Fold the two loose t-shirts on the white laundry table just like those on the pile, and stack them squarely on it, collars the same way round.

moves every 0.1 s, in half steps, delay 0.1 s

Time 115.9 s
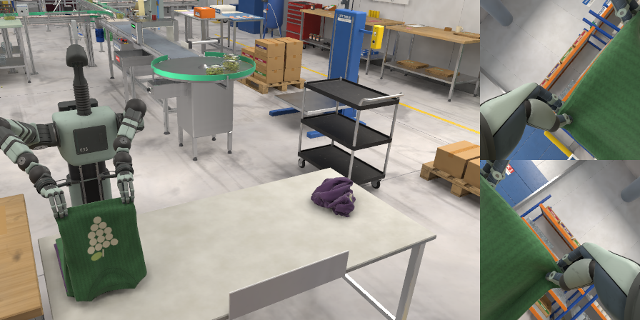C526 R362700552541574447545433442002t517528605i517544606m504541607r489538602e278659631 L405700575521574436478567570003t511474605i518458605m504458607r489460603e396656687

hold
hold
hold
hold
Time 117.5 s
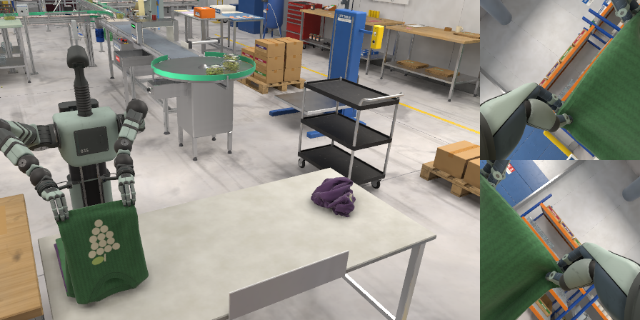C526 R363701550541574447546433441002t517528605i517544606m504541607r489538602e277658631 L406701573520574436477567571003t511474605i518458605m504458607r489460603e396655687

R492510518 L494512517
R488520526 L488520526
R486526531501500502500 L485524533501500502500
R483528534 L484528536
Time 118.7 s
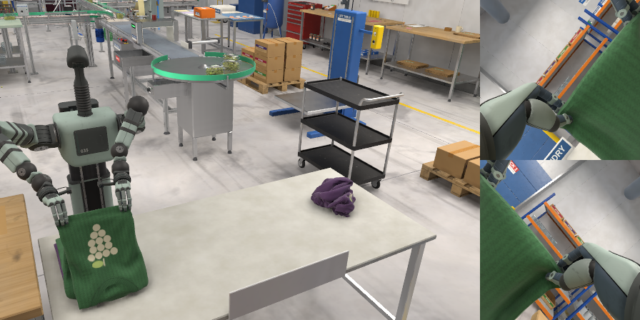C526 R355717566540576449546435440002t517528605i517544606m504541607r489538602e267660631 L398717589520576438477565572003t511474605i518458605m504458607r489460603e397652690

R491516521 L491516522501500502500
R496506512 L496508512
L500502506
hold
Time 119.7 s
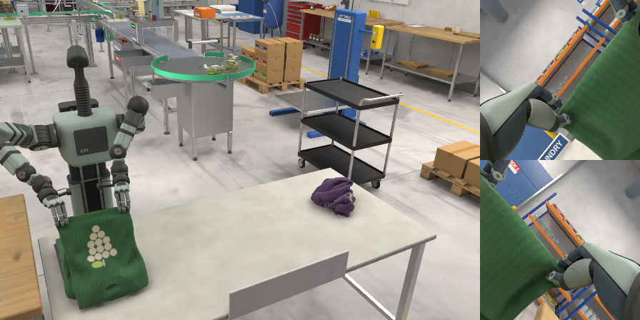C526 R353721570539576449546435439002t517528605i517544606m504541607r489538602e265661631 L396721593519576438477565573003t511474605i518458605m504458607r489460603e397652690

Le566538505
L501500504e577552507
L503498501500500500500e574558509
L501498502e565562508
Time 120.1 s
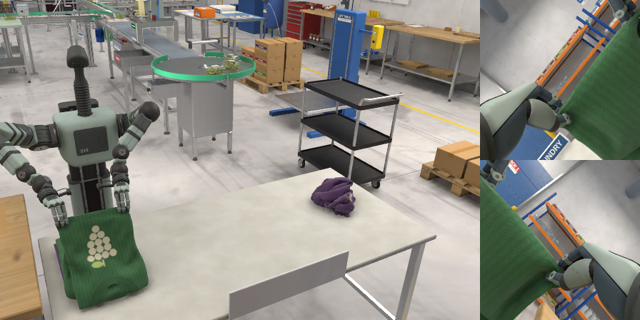C526 R353721570539576449546436439002t517528605i517544606m504541607r489538602e265661631 L396721593520576438477565573003t511474605i518458605m504458607r489460603e409658691

L499498503e557566509
Le551570511
Le545574511
L500498504e538574509
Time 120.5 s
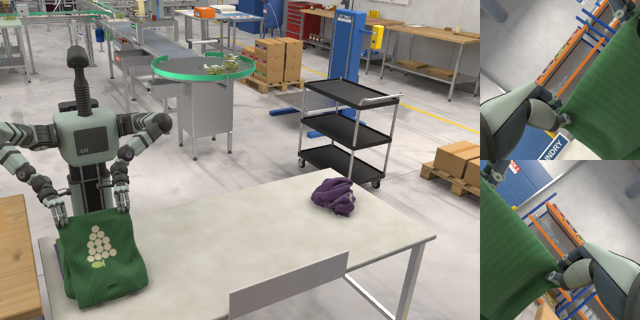C526 R353721570539576449546436439002t517528605i517544606m504541607r489538602e265661631 L396721593520576439477564573003t511474605i518458605m504458607r489460603e421672693

Le529574510
L497498503e522574507
R496502508 L496502506e515560505
R492506514 L495506515e509532507
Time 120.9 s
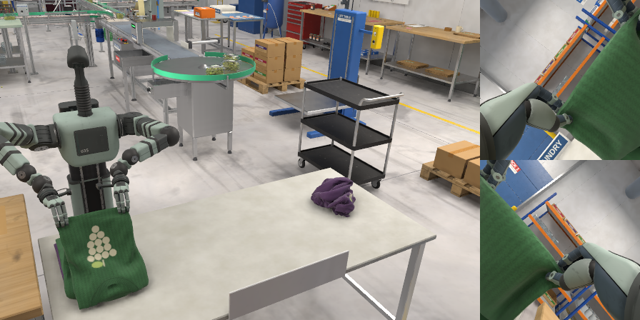C526 R353721570539576449546435439002t517528605i517544606m504541607r489538602e265661631 L396721593520577439476564573003t511474605i518458605m504458607r489460603e428688695

R488512524 L488512526
R485518533 L483518534
R482522539 L480522537
R481524539e484516497 L481524539
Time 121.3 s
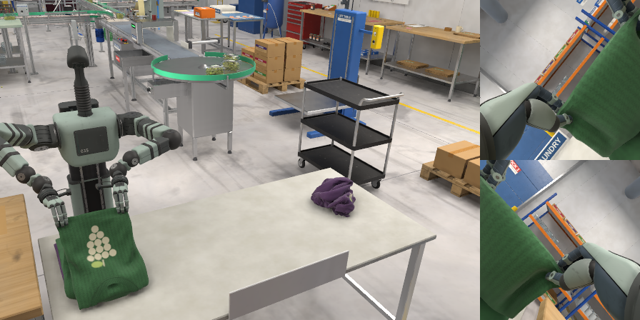C526 R350725575539576449546435439002t517528605i517544606m504541607r489538602e263662632 L393725598520576439476565573003t511474605i518458605m504458607r489460603e430692697

R480524537500502500500e483518496 L481526539500498500500
R482524537e488518496 L482526537
R482526539e492518495 L482526537
R482526539e493522494 L482526539
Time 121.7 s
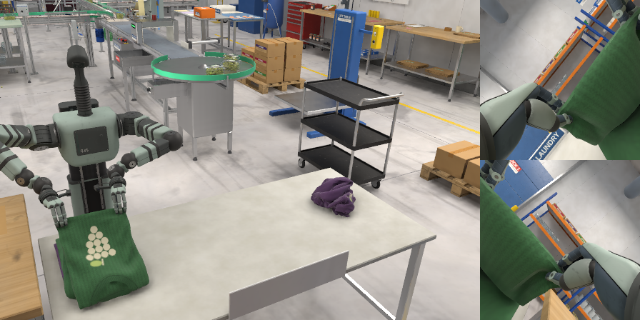C526 R346730583539577449546436439002t516528605i517544606m504541607r489538602e259665631 L389730605521576439476565573003t511474605i518458605m504458607r489460603e431695697

R482526539e495524493 L482524539500498500500
R482528539500502500500e496528491 L482526537
R482528537 L482528537
R484528536 L482528537500498500500
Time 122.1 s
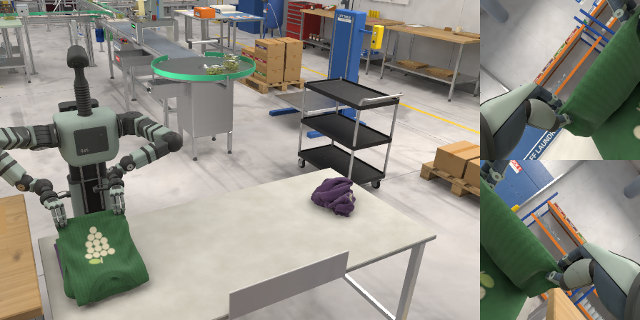C526 R342736590538577448545436438002t516528605i517544606m504541607r489538602e258670630 L385736613521576439475564572003t511474605i518458605m504458607r489460603e431696698

R484530536 L482530537
R484530536 L483532534
R483530534498502501500 L484530532498498501500
R485532533497502499500 L485532533
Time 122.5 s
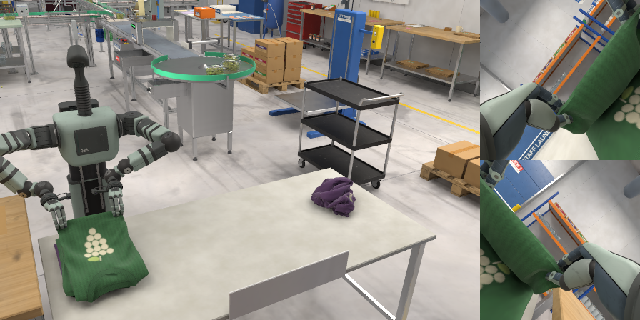C526 R339743597538577448545436438002t516528605i517544606m504541607r489538602e258678628 L382743620522576439475565572003t511474605i518458605m504458607r489460603e429695696

R487532533497502499500e500576489 L485532533500498500500
R484532532497502499500e490584497 L485532533500496500500
R484532532497504499500e482590509 L484534532498496501500
R485534533e472596521 L484536532497498499500
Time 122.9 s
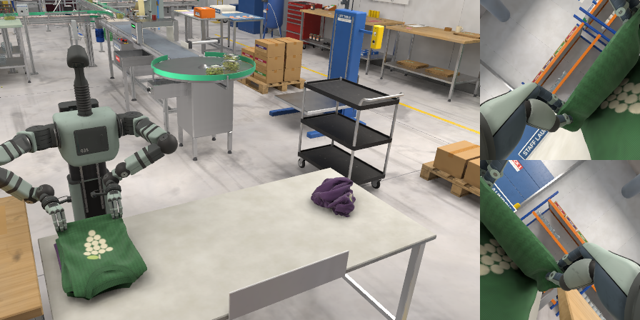C526 R335750603537576447544435438002t516528605i517544606m504541607r489538602e258694626 L378750626523576439473565571003t511474605i518458605m504458607r489460603e426696693

R486536531497502499500e463594531 L486536531497498499500
R485536529497502499500e463584537 L485536529
R487538528497502499500e468576540 L487536528498496501500
R487538528497502499500e475568541 L489538528497496499500
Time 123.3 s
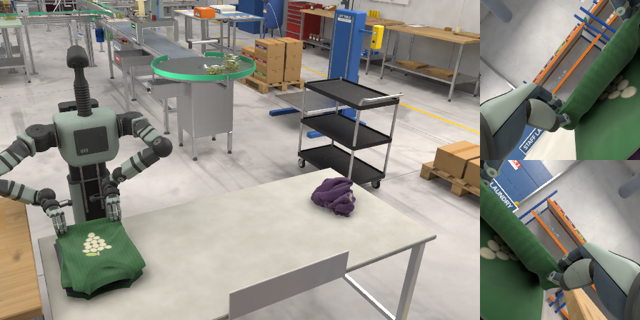C526 R332758609537575445542434437002t516528605i517543606m504541607r489538602e251713632 L375758632524575438472566570003t511474605i518458605m504458607r489460603e421699688

R490536525497502499500e482556537 L489536523
R492528518e489538528 L492528518499498498500
R496518512e495520515 L494518513500498500500
R498508507500500500500e498510507
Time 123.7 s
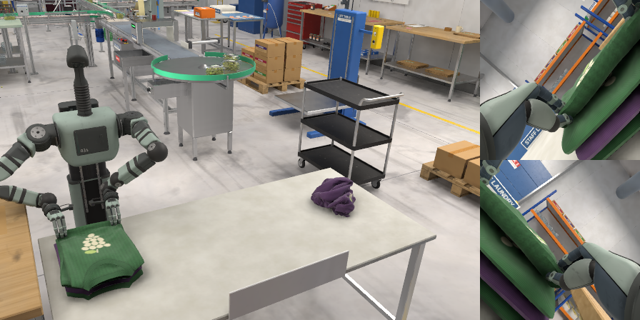C526 R330765613536574444540433438002t516528605i517544606m504541607r489538602e246725639 L373765636526574438472567568003t511474605i518459605m504458607r489460603e416703685

hold
hold
hold
hold
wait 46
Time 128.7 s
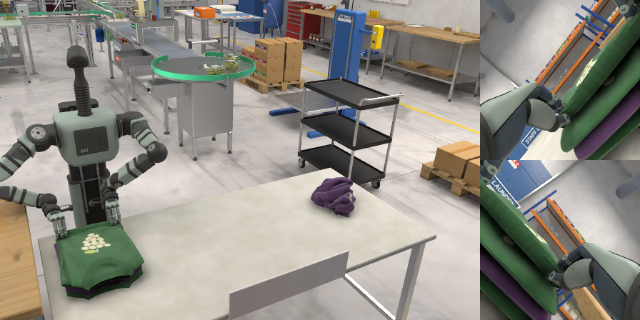C526 R330765613536574444540433438002t516528605i517544606m504541607r489538602e246726640 L373765636526574438471567568003t511474605i518459605m504458607r489459603e415704685

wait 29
R498498507503500501500 L498502507503500501500
R495496510503500503500e490500508 L495500510505500502500
R492494514503500503500e486500509 L494498513
R492494512503500503500e488498509 L492498514505500502500
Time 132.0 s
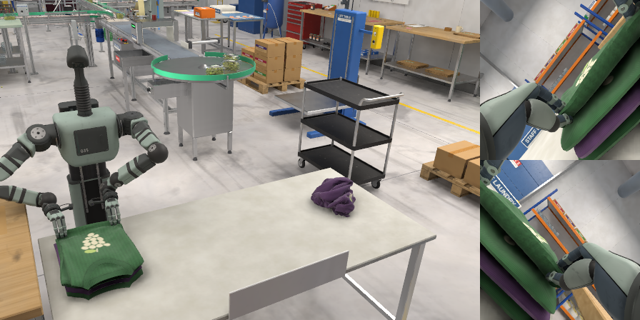C526 R329765614535576445541435437002t516528605i517544606m504541607r489538602e245726641 L372765637526575439471566569003t511474605i518459605m504458607r489459603e416705686

R495496508e493498505
L498500505
hold
hold
hold
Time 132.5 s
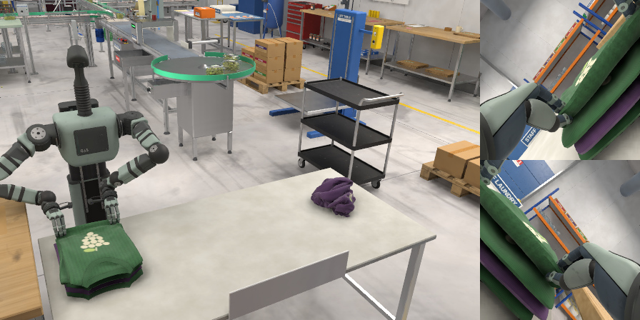C526 R328765615535577446542436436002t516528605i517544606m504541607r489538602e243726642 L371765638526576441471565570003t511474605i518459605m504458607r489459603e417706687

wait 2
Rt500532485 Lt505465484
Rt499525489i499485493m500494495r500504500e495502504 L500500504501502504500t504472489i498513494m500507495r500498500
R500496504503500501500t497507497i500502499m499510500r499511501 L500498504503502503500t502490497i499494501m499493499r500491500
R500496506503500503500t496491500i500515500m500517499r499521500e492502507 L500498504503500503500t501507500i500483501m499486500r500482500
R500496504503500503500t497486500i501517500m501519499r500522501e493502509 L500498504503500503500t501512500i501480500m499483499r501483500
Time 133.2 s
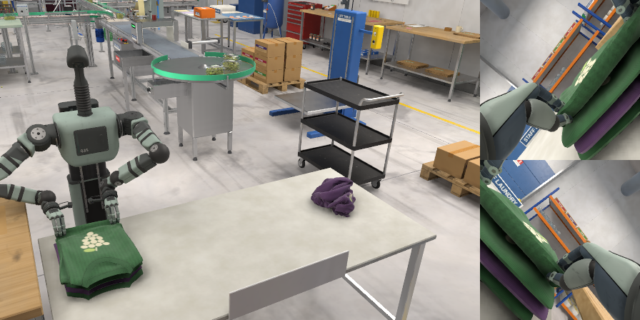C526 R328764615534577447542437435005t515529604i517547606m502546606r489545603e243726643 L371764638524577441470564571006t512472605i517454606m504453606r489454603e417706687

R500496504503500501500t497485500i501517498m501514498r501514499e492500507 L500496504503500501500t501514500i500482498m499484499r501488499
R500496504503500501500t499492500i500509499m501508500r501507499e493500505 L500496504504500500500t500508500i500490499m500490499r501492499
R500498506503500501500t500498500i500503499m500503500e495500504 L500498504t500505500i500497500m500496500
R501498504503500501500e496498501 L500498504503500501500i500501500
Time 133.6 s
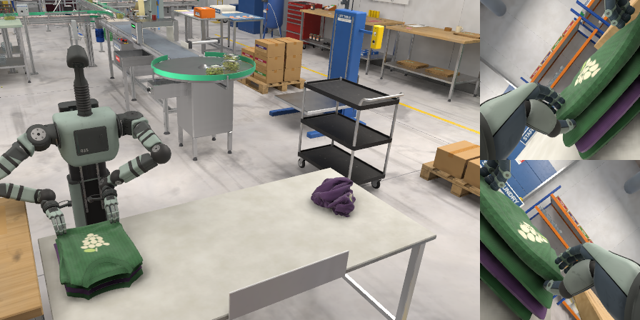C526 R328764616533579448543439434036t512515604i518564605m504562605r489563602e241726644 L371764639524579444470561573034t513483605i518436605m503436605r490439602e419707688

R501496504 Lt500504499i500502500m500501500
R501496504501500502500
Ri500499501
R501498502 Lt500502500
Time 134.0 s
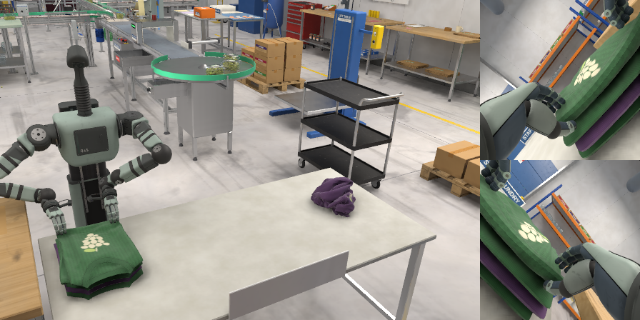C526 R328764616532580449543440433035t513516605i518563605m503563605r489563602e240726645 L371764639523580444469561573036t513485604i518437605m503437605r490437602e419707689

Lt500498501i500502500m500501500r500503500
Lt501492500i500504500m500502500r500506500
Lt501487498i500507499m500504499
Li500506499m500504499r500505500
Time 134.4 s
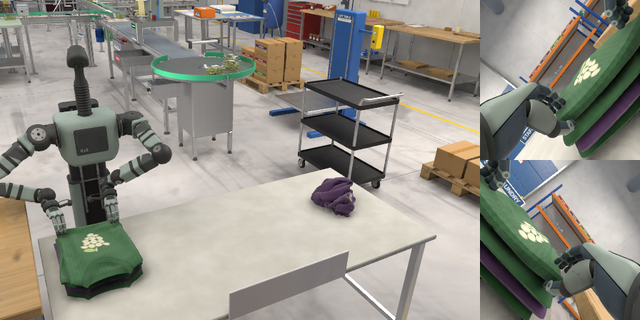C526 R328764616532580449543440433035t513516605i517562606m503563605r489563602e240726645 L371764639523580444469561573030t513482604i518440605m503438605r490440602e419707689

L500500500t500495499r500504500
Lt500500501i500501500m500502500r500504500
Lt499503502
Li500499501r500502500
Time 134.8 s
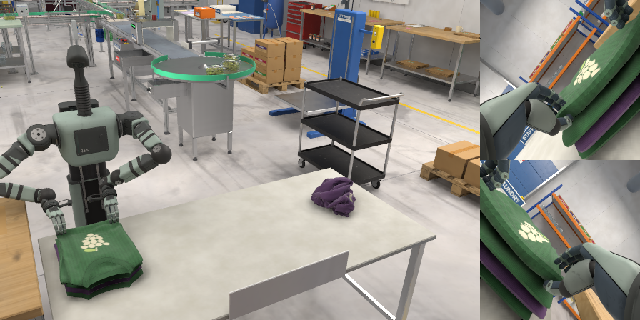C526 R328764616532580449543440433034t513516605i517562606m503563605r489563602e240726644 L371764638524579444469561573020t513475603i518444605m503442604r490446602e419707689

Lm500501501r500502500
Lt500501500r500502500
Li500501500m500502500r500502500
Lr500502500
Lm500501500
B492500500
B478500500
L498496507500500500500 B463500500
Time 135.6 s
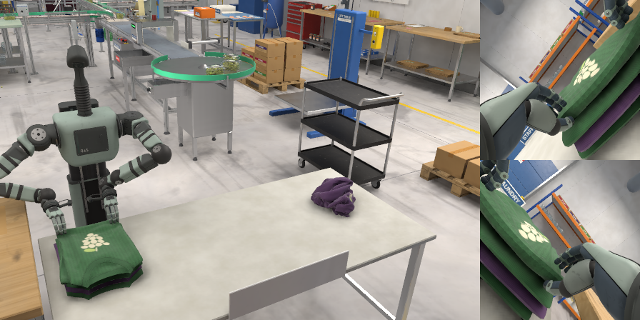C526 R328764616532580450544440433034t513516605i517562606m503563605r489563602e240726645 L370765639523580444469560574021t513478604i518444605m503444605r490449602e419707690

B455500500
Lt500503500i500496500m500497500r500491500 B457500500
Lt500507500i500493500m500493500r500489500 B469500500
Lm500494500r500489500
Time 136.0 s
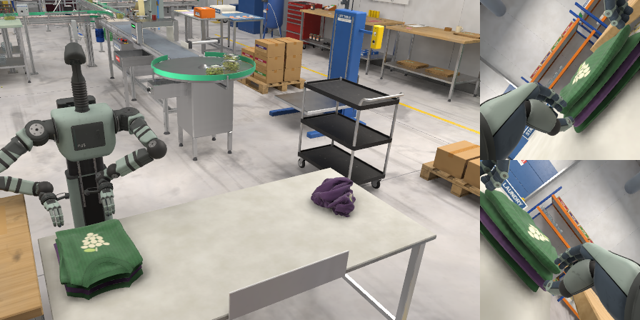C526 R319763633532580449543440433034t513516605i517562606m503563605r489563602e232726660 L361763655524579444470561573022t513478604i518444605m503444605r490448602e411708704

hold
hold
hold
hold
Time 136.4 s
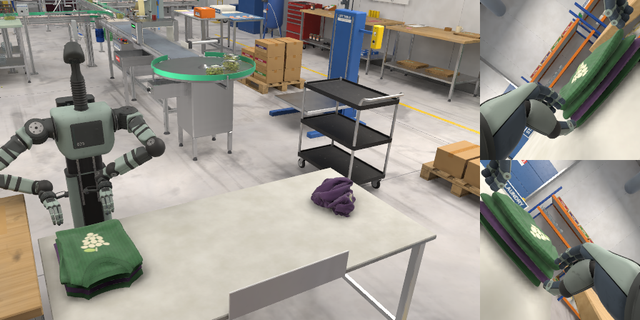C526 R318764633532580449544440433034t513516605i517562606m503563605r489563602e230726662 L361765656523580445469560574034t513484604i518438605m503438605r490437602e409707707

hold
hold
hold
hold
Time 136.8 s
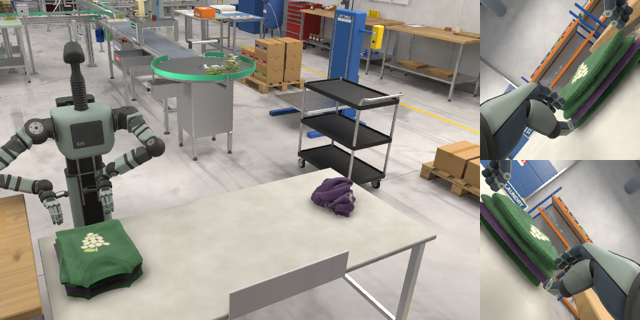C526 R317764635532580449543440433034t513516605i517562606m503563605r489563602e230726663 L360764657523580444469560574034t513484604i518438605m503438605r490437602e409707707

hold
hold
B500504500
B500516500
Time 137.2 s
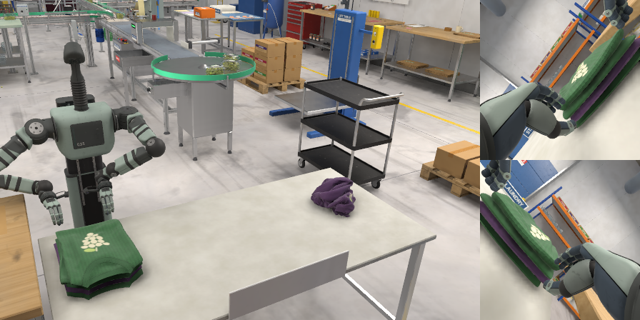C526 R318764634532580449543440433034t513516605i517562606m503563605r489563602e230726663 L361764657523580444469560574034t513484604i518438605m503438605r490437602e409707707

B501531500
B501545499
B501555499
B501559500
